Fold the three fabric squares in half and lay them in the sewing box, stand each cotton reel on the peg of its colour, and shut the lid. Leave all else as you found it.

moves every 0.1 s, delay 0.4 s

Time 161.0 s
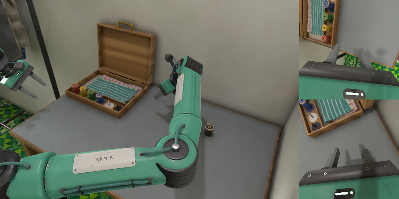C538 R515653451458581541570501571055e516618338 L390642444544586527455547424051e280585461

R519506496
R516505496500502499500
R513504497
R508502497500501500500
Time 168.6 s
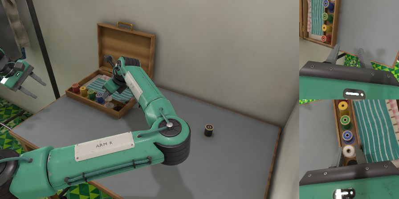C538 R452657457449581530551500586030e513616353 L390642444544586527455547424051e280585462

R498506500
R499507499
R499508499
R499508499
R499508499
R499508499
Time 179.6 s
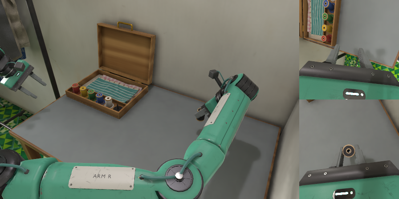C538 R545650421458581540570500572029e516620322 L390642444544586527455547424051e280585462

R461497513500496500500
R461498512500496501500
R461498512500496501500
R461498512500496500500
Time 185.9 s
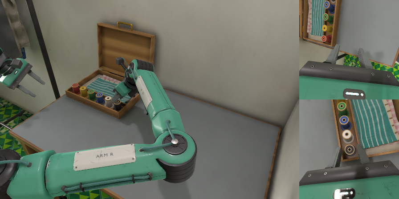C538 R465653450450580534556500583047e515617341 L389641445547585523455545423051e276587462

R498473514504513503500 L496497501498501498500
R498472515504514503510 L497496501498501498500
R498472517504515503500 L496496501498501498500
R497472518504515503510 L496497501498501499500
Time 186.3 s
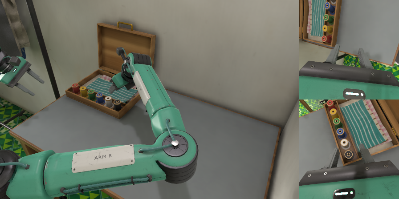C538 R465642454455575548571498570064e515614339 L388640445549585520455544423051e272589461

R497473520504515503500 L496497501498501499500
R498474521505516503506 L496496501497501498500
R498476520505516503500 L496496501497501498500
R497477519505516503504e495484512 L496496501498502498500
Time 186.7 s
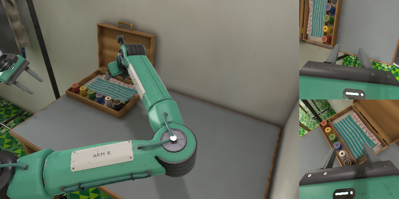C538 R464630462463571561585498553084e514610342 L386639446551584516454543422051e269591461

R499479520506516501500 L496496501498502498500
R499479520507516499504 L496496501498501498500
R499480521507516499500 L496497501498501498500
R500481521507515499504 L496497501498501498500
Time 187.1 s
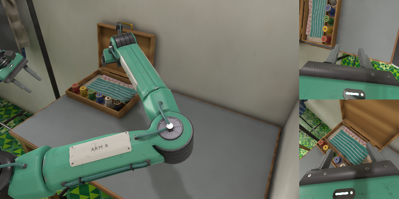C538 R464620471476565572595500531094e513604347 L385637446554583512454541421051e266593461

R500481521506515499500 L496496501497501498500
R500482521506515500503 L497496501497501498500
R499483522507515499500 L497496501498501498500
R499485521507514499500e486486525 L497497501498501499500
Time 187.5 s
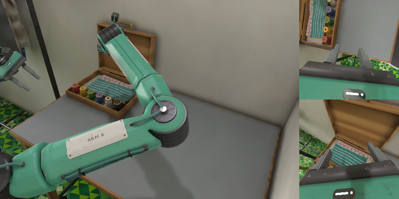C538 R464612480495557582600497508102e510598354 L384636447556582508454540421051e262596460

R499485520506513499500 L496497501498501499500
R500486520506513499503 L496497500498501498500
R499488519506512499500 L497496500498501498500
R499490519505512499500 L497496501498501499500
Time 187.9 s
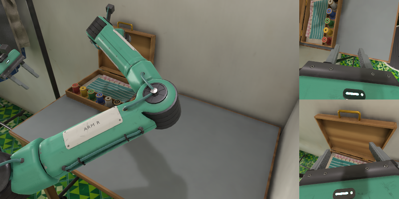C538 R464605490514549586599496486105e504592364 L383635448558581504454538420051e260598460

R500491517505511500500 L498497501498501499500
R500492516505510500500 L498498500499501498500
R500493514504508499500 L498497499499501499500
R499494512503507499500e486494517 L497497500499501499500
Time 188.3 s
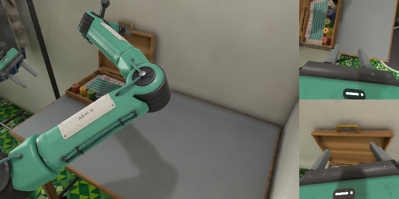C538 R464600499531542585595497468108e498588375 L381634449560580501453536419051e257599459

R499495510503507499500 L498497500499501499500
R499496508503506499500 L498498500499501499500
R499497506502504500500 L499498500499500499500
R500498504501503500500 L499498499499500499500
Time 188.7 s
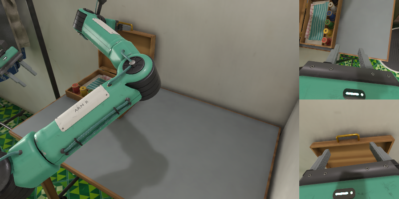C538 R464598506542537583590499456108e492586383 L381633449562579498452535419051e256601459

R500498501
hold
hold
hold
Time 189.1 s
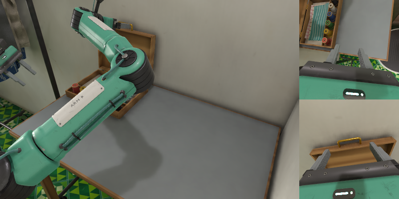C538 R464597510548535581586500449108e489585387 L380632450563578497452535419051e254602459

R500499499
hold
R501500498 L501499499
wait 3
R501500502
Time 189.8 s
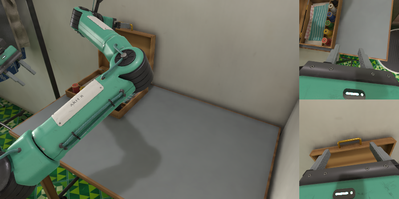C538 R464597510548534581586500449108e489585387 L380632449563578496452535419051e254602459

R503502505
R506504509
R508505513
R508506515
R509506515
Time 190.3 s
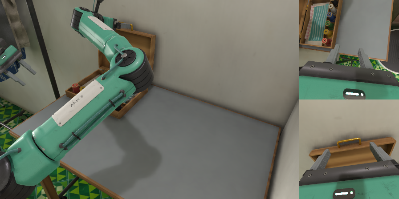C538 R464597511548535581586500449108e488585388 L380632449563578496452535419051e255602459

R509505515
R508505513
R506504510e495503507
R504502506e496501505
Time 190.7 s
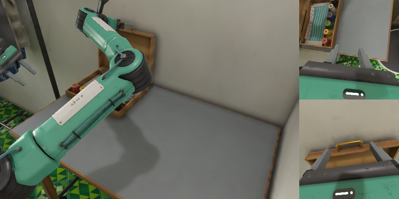C538 R468600517548535581586500449108e487588391 L380632449563578496452535419051e255602459

R502500502
hold
R500499499
hold
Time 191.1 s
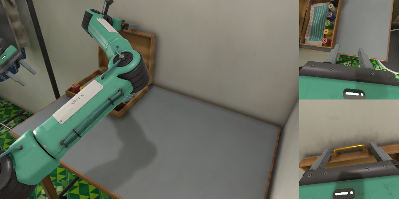C538 R471602522548535581586500449108e485589394 L380632450563578496452535419051e255602459

R500499499500500500494
hold
R500499499501500500494
hold
R500499498500500500494
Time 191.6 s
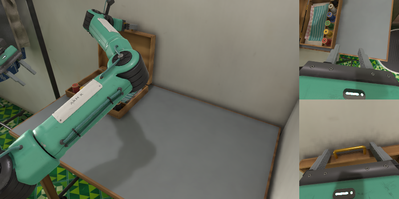C538 R471603523548535581586500449108e485589394 L380632449563578496452535419051e255602459

hold
R500498499500500500494
hold
R499499499500500500494
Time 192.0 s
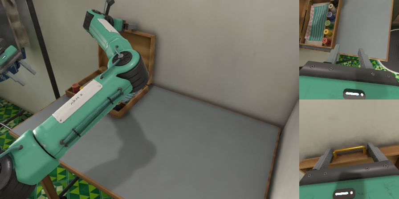C538 R471603523548534581586500449090e485590394 L380632449563578496452535419051e255602459

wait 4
R497498495
R495497491
R493497488499500501500
R492497486
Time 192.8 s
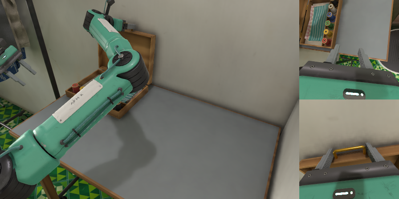C538 R472603523548534581586500449087e485590394 L380632449563578496452535419051e255602459

R490497484499499501500
R489497482499499501500
R488498481499499501500
R488498480499499501500e503494492
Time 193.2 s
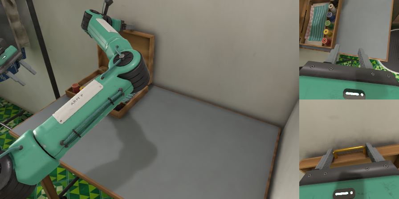C538 R469602519548535580586500449087e487589392 L380632449563578496452535419051e255602459

R487499480498499501500
R487500478
R486501478498499500500
R487502479498499501500
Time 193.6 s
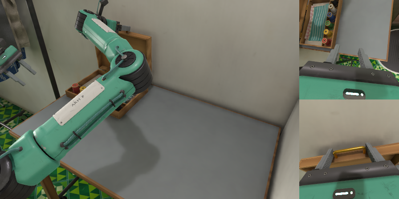C538 R465601512548537580586500448087e489587388 L380632449563578496452535419051e255602459

R487503479498498501500
R486504478498498501500
R487504479498499501500
R488504481497499501500e502497495
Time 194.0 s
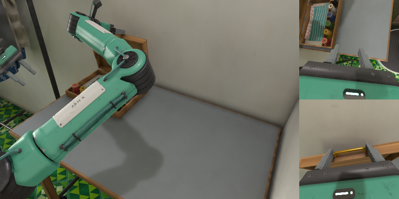C538 R460602503548540578585500448087e490585385 L380632449563578496452535419051e255602459

R488505482e501496495
R488505482498499500500
R490505484498499500500
R491504486498499501500
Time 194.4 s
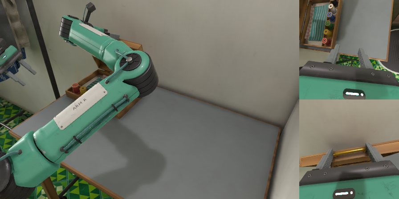C538 R455605494547543577585501448087e492585382 L380632449563578496452535419051e255602459

R492503488498498500500
R493502490498498500500
R496500493
hold
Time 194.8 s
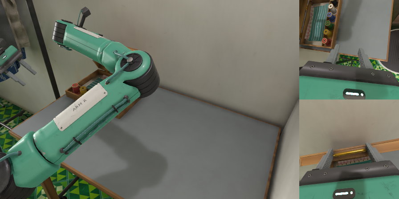C538 R451608488546545576585501448087e493584380 L380632450563578496452535419051e255602459

hold
hold
R497499496
R496501494499500500500
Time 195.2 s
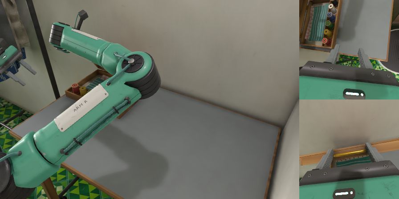C538 R449610485545547576586501449087e493585380 L380632450563578496452535419051e255602459

R495503492
R494504490498499500500
R493506489498499500500
R492508488498499501500
R492509487497499501500
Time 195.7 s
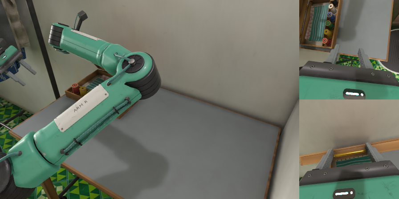C538 R448611483545548575586501449087e494585380 L380632449563578496452535419051e255602459

R491510486497499501500e500499500
R491512486497499500500e500499500
R490514485497499500500
R490515485496499501500
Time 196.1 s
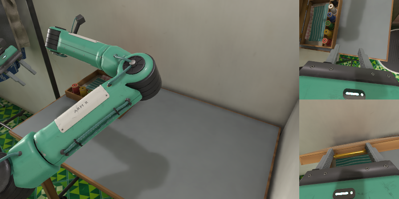C538 R446614479544550574586501449087e494586379 L380632449563578496452535419051e255602459

R490516485496499501500
R490518485496499500500
R490519485496499500500
R490520486496499501500
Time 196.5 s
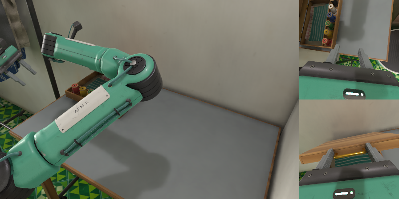C538 R442620473543554573586501448087e495586379 L380632449563578496452535419051e255602459

R492521487496500501494e499504504
R495517490497500501500
R498507495499500501495
hold
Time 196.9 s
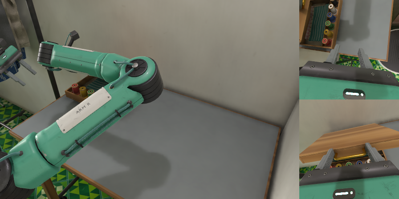C538 R438628467541558570586500449081e495589380 L380632449563578496452535419051e255602459

hold
R498493491500500500508
R497487482500500500520
R496482475
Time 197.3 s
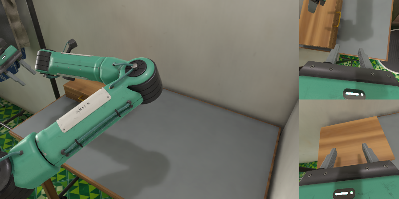C538 R436634464540561569586500449070e495589381 L380632449563578496452535419051e255602459

R495480472500500500513
R494478470e501487486
R495478471500500500507e501486485
R495481475e501489488
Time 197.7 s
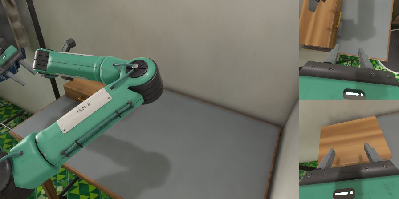C538 R436630459540561569586500449090e496587377 L380632449563578496452535419051e255602459

R496486480e500492491
R498492488
hold
hold
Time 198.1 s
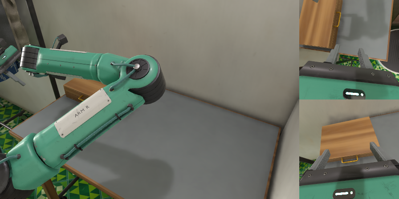C538 R434621447540560569586500449110e497582371 L380632449563578496452535419051e255602459

hold
hold
hold
hold
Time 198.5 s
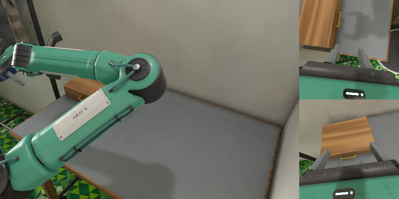C538 R433618443540561569586500449110e497580370 L380632449563578496452535419051e255602459

hold
hold
hold
hold
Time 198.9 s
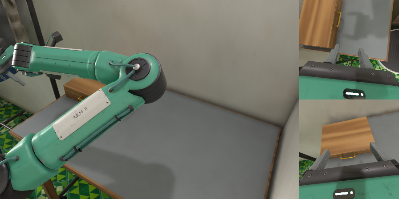C538 R433618443540561569586500449110e497580370 L380632449563578496452535419051e255602459

hold
hold
hold
hold
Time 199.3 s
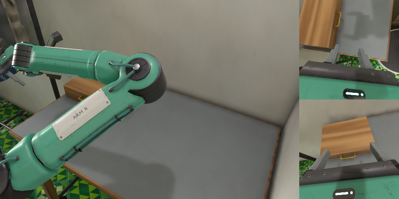C538 R433618443540561569586500449110e497580370 L380632449563578496452535419051e255602459

done
